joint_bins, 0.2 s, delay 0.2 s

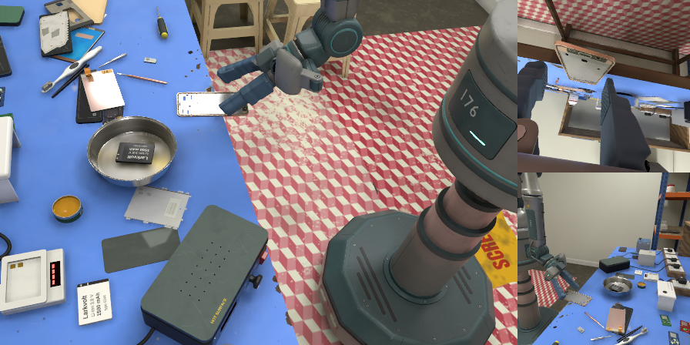R joints 30 65 120 -28 -56 2, 560 -199 29, 78 -1 -63, 7 100 7, 80. Torso joints 264. Camera 744 438 643, -25 -58 -77, -96 28 10

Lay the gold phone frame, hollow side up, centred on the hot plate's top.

129 129 127 128 128 128 174 128
